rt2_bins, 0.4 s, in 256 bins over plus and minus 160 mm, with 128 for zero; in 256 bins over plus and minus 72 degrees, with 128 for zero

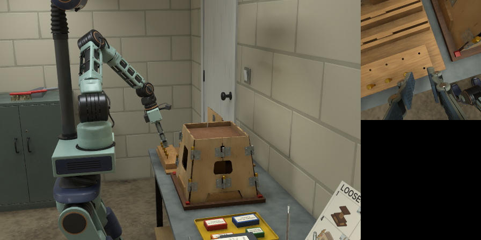R 344 393 143, 31 -6 -95, -5 -100 5, 29. Base. Camera 115 -1492 742, 16 96 -25, 99 -17 -2

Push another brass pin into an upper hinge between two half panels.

0 128 154 102 131 125 124 202 128 128 128
